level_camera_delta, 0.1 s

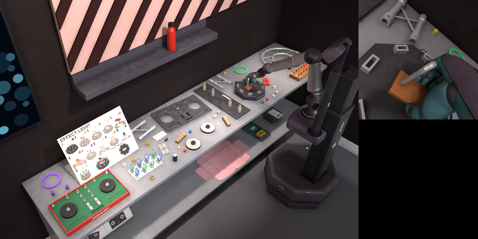R 523 1530 2086, 0 100 1, -63 -1 78, 39, tips 15 20 125, 21 74 125, 4 74 125, -13 74 122, -28 71 110. Base. Camera 1588, -1 67 75, 100 1 0

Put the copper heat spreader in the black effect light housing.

R500499499500500500501t500498500i500502500m500502500r500502500l500503500 B500500500
